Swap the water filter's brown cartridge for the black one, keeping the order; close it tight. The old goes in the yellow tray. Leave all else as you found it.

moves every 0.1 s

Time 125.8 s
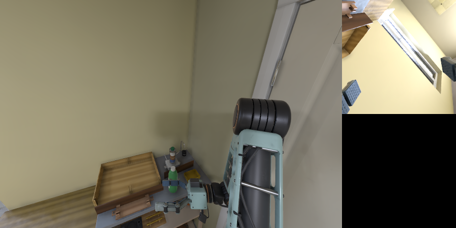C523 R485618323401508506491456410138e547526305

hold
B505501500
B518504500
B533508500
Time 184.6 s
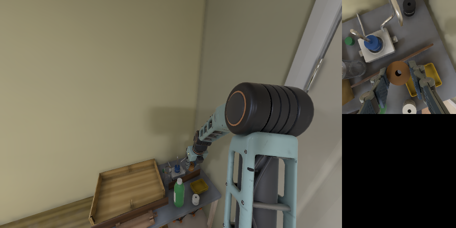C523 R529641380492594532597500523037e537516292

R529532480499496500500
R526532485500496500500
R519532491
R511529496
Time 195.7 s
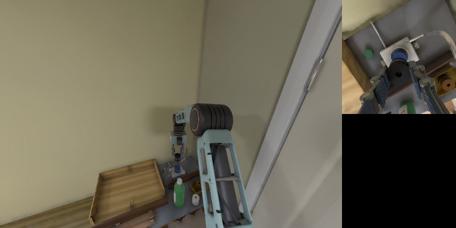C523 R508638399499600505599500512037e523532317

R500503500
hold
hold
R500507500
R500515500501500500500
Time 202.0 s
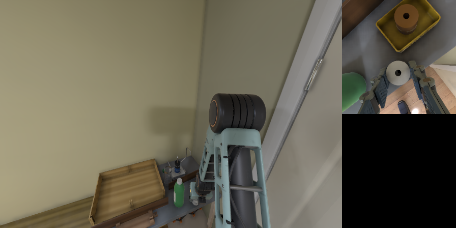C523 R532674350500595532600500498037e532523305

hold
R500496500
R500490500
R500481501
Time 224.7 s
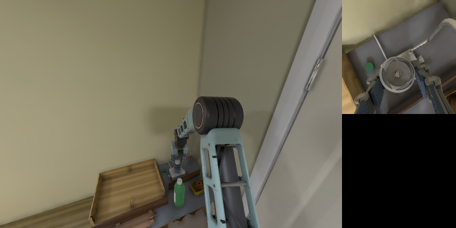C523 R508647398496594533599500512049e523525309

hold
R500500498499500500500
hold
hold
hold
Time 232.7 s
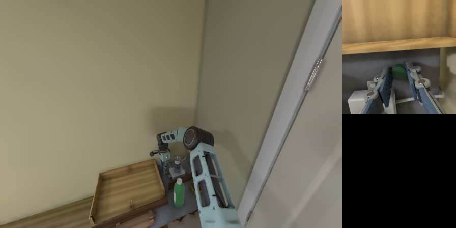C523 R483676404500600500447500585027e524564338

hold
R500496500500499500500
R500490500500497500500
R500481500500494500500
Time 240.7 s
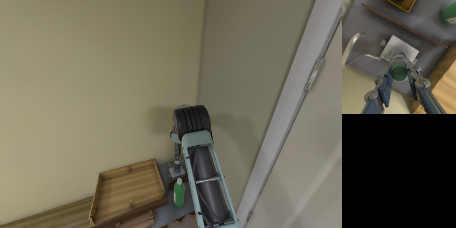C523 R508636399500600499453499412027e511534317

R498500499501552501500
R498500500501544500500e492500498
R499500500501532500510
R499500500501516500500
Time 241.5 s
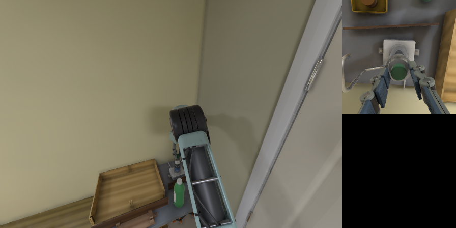C523 R508636399500600500427500431037e508535317

R500500500500451499500
R500500500500448499500
R500500500500448500500
R501500500500447500500
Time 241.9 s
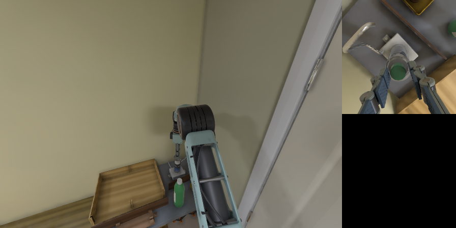C523 R508636399500600500487500401037e513534317

R501500500500446500500
R500500500499446500500
R500500500499446500500
R500500500500446500500
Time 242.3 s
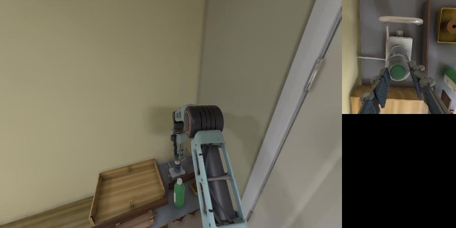C523 R508636399500600500571500430037e519534318

R500500500500450500500
R500500500500462500500
R500501500500475500500
R500500500500481500500
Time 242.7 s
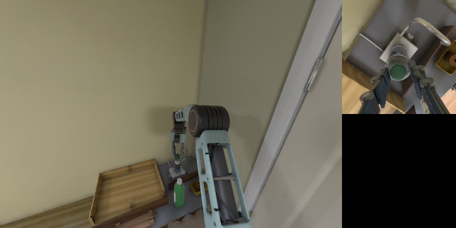C523 R508636399500600500596500471037e523534318

R500500500500483500500
R500500500500483500500
R500500500500483500500
R500500499499483500500
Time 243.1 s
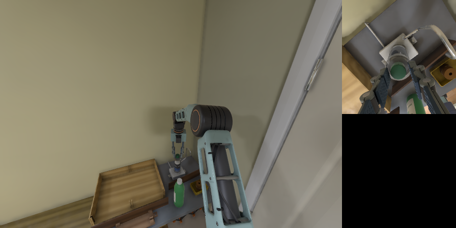C523 R508636399500600500600500501037e524534319

R500501500499482500500
R499501500500482500500
R500500500500483500500
R500499500500483500500e508501501
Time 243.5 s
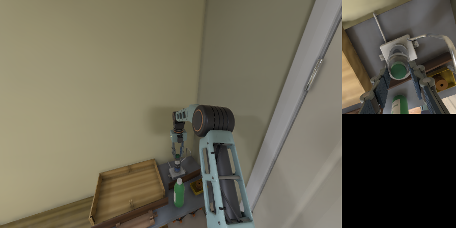C523 R508636399500600500596500527037e526534319

R500500500500480500500
R500501500500468500500
R500501500500455500500
R500500500500448500500
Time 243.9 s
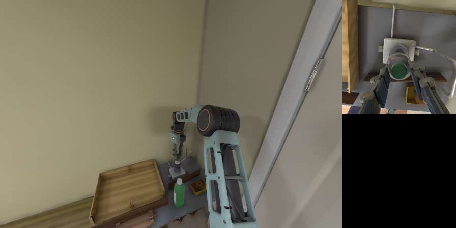C523 R508636399500600500568500574037e530535320

R500500500500446500500
R500500500500447500500
R500500500500449500500
R500500500500462500500
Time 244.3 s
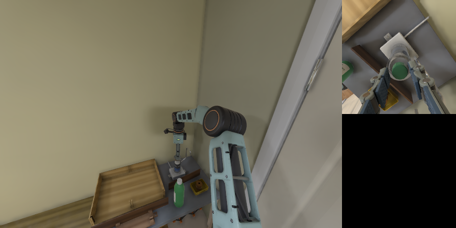C523 R508636399500600500498500600037e536537321

R500500500500475500500
R500500500500481500500
R500500500500482500500
R500500500500483500500
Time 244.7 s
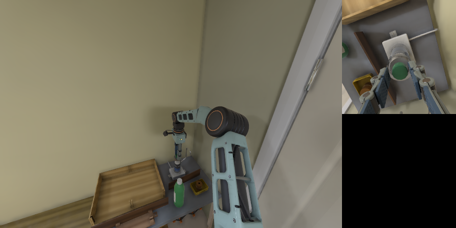C523 R508636399500600500468500595037e538538321

R500501500500481500500
R500501500500468500500
R500500499500454500500
R501500500500448500500e515508503
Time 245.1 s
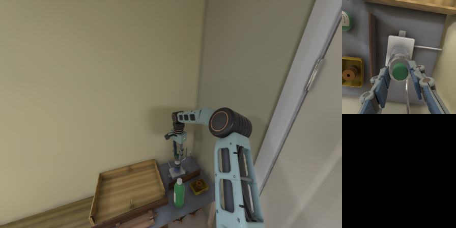C523 R508636399500600500430500572037e541539322

R500500500500447500500
R500500500500447500500
R500500500500448500500
R500501500500457500500
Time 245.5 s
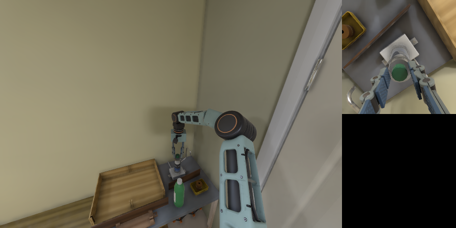C523 R508636399500600500400500492037e547543323

R500500500500467500488
R500500500500481500500
R500500500500493500500
hold
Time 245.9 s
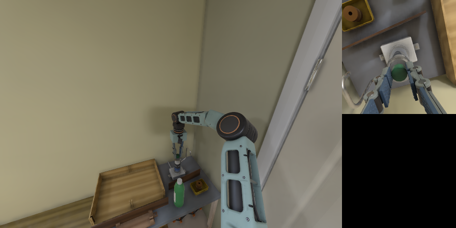C523 R508636399500600500405500468028e549544324

hold
R500500500500512500500
R500500500500526500500
R500500500500539500500e493495498
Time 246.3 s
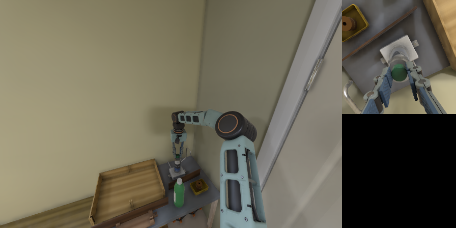C523 R508636399500600500400500494028e547543324

R500500500500549500500
R501500500500553500500
R501500500500554500500
R502500500500554500500
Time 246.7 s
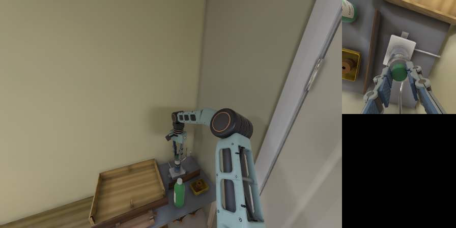C523 R508636399500600500425500567028e543540322

R502500500500554500500
R502500500500554500500
R503500499500554499500
R503500499500554499500e489495497
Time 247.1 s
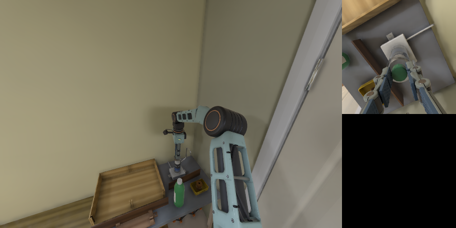C523 R508636399500600500498500600028e537537321

R503500499500552499500
R503499498500539500500
R503499498500526500500
R503499498499519499500
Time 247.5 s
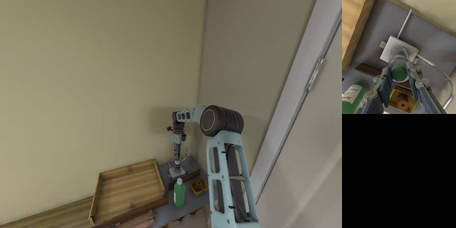C523 R508636400499600501548500587028e533536320

R503499497499517499500
R503499497500518499500
R503499497500518499500
R503499497499517499500
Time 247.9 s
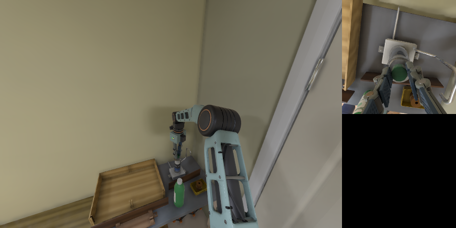C523 R508636400499600501570500571028e531535320

R503499497499517499500
R503499497499518500500
R503499497499518500500
R502499497499518499500
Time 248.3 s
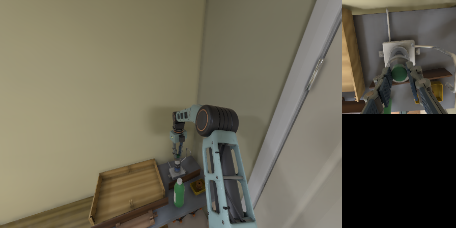C523 R508636400499600501587500550028e529535319

R502499497499517499500
R502499496499517500500
R502499496499518500500
R502499496499518499500
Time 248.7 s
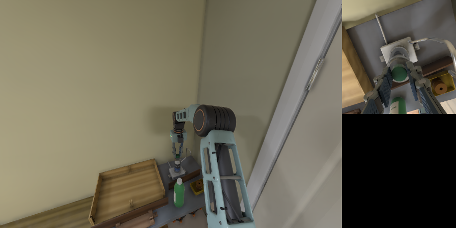C523 R508636400499600501597500525028e527534319

R502499496499518499500
R502499496499517500500
R501499496499517500500
R501499496499518500500
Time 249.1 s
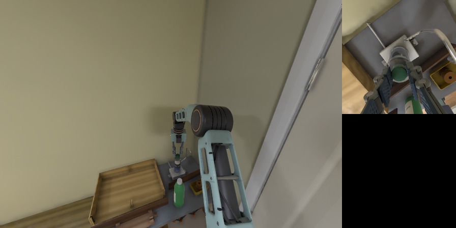C523 R508636400500600501600500498028e525534318

R501499496499518500500
R501499496499517500500
R501499496499517500500
R501499496499517500500
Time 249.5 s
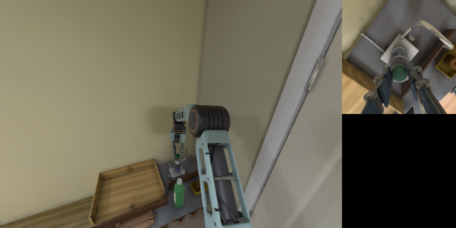C523 R508636400500600501596500471028e523534318

R500499497499520500500
R500499497499532500500
R500499497499546501500
R500499497499553501500
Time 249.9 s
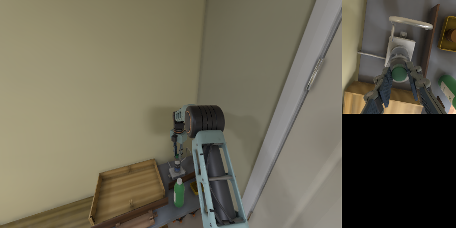C523 R508636400500600501574500433028e519534318

R500499497499554500500e490500499
R499499497500554500500
R499499498500554501500
R499499498500554501500
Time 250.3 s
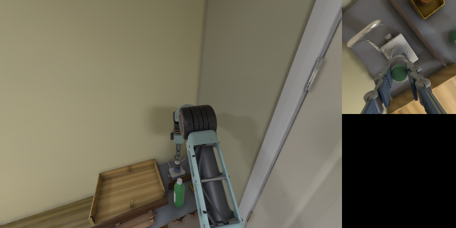C523 R508637399500600500491500400028e515534318

R499498499500553500500
R499498499500553500500
R499498500500552500500
R499498500500543500500
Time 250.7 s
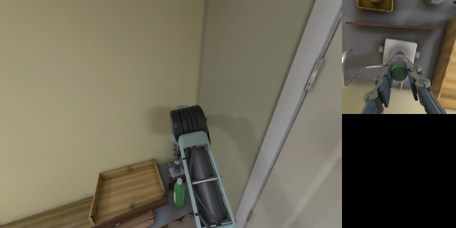C523 R508637399500600500424500436028e508535317

R499498500500533500510
R500498501500516500500
R500498501500502500500
R501501499500487500500
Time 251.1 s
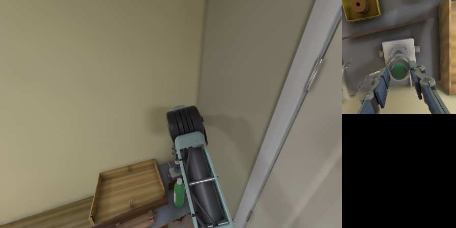C523 R508636399500600500413500450038e506535317

R501501499500474500500
R500500500500461500500
R500500500500451500500
R500501500500448500500
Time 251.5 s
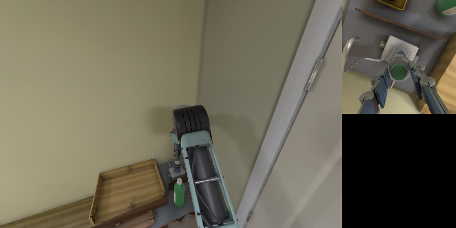C523 R508636399500600500459500409038e510534317

R500501500500447500500
R500500500500448500500
R500500500499447500500
R500500499499446500500
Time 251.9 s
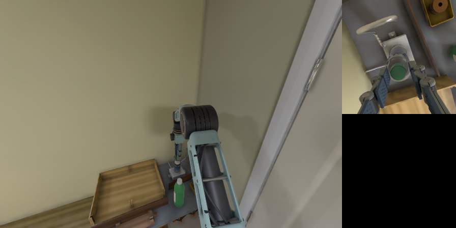C523 R508636399500600500537500407038e516534318

R500500500500446500500e516500502
R500500500500447500500
R500500500500447500500
R500500500500447500500
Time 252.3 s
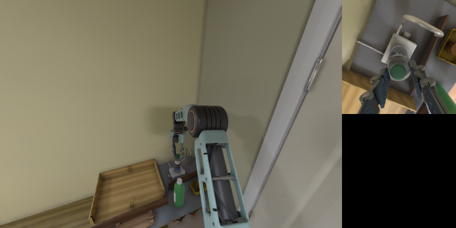C523 R508636399500600500593500463038e522534319

R500500500500449500500
R500500500500462500500
R500501500500475500500
R500501499500481500500
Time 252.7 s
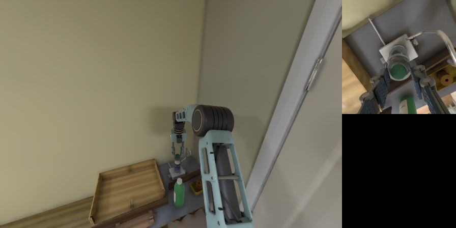C523 R508636399500600500599500514038e526534319

R500500500500482500500
R500500500500482500500
R500500500499483500500
R500500500499483500500
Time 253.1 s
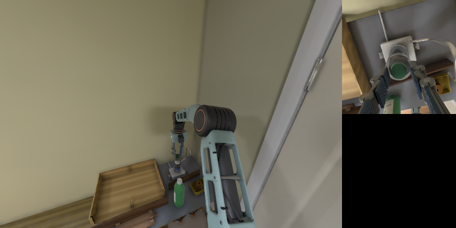C523 R508636399500600499592500540038e528535319

R500500500500483500500
R500500500501482500500
R500500500500483500500
R500500500500483500500
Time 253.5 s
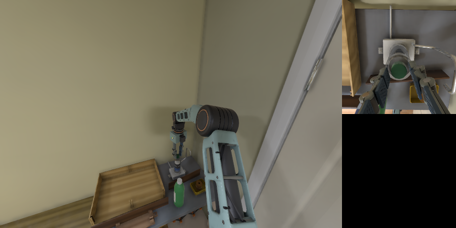C523 R508636399500600500578500563038e529535320

R500500500500480500500
R500500500500468500500
R500500500500455500500e514504503
R500500500500448500500
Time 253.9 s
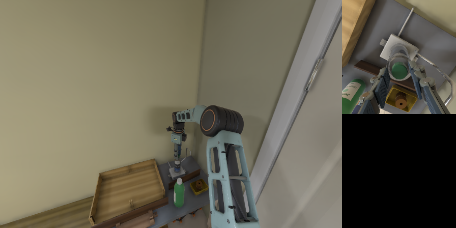C523 R508636399500600500542500591038e533536320

R501500500500447500500
R500501500500447500500
R500501500500446500500
R500500500500446500500
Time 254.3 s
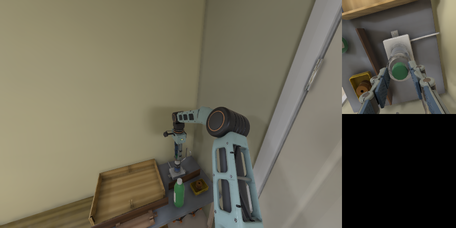C523 R508636399500600500463500593038e539538322

R500500500500448500500
R500500500500447500500
R500501500500447500500
R500500500500447500500e515510504
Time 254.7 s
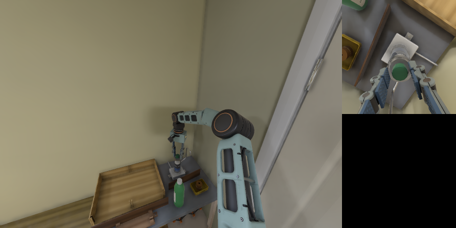C523 R508636399500600500408500538038e544541323

R500500500500448500500
R500500500500456500500
R500501500500468500487
R500500500500481500500
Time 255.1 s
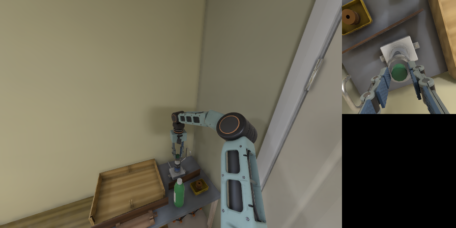C523 R508636399500600500404500471031e549545324

R500500500500492500500
hold
hold
R500500500500513500500
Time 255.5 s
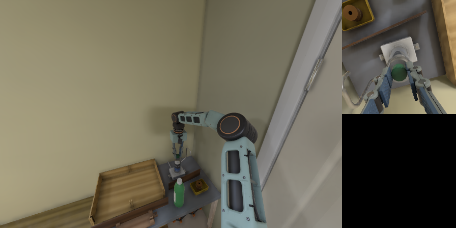C523 R508636399500600500405500470028e549545324

R500500500500527500500
R500500500500539500500
R501500500500549500500
R501500500500554500500
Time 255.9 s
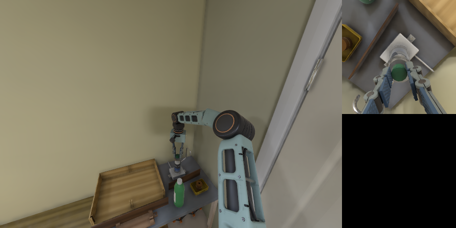C523 R508636399500600500405500532028e545542323

R501500500500554500500
R501500500500554500500
R502499500500554500500
R502499499500554500500e490494497
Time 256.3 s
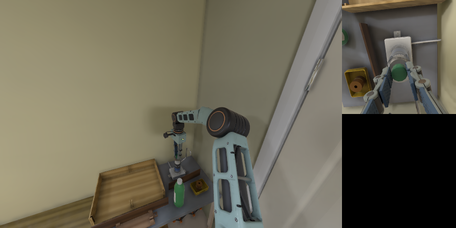C523 R508636399500600500458500591028e540539322

R502499499500554500500
R503499499500554499500
R503499499500552499500
R503499498500538500500
